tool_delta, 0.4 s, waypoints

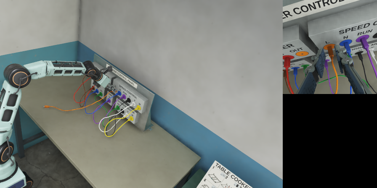R -17 861 1242, 48 71 51, 74 -1 -68, 26. Base. Camera 1072, 12 57 81, 98 -20 0

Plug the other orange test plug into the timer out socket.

R474498446508489491500 B500500500
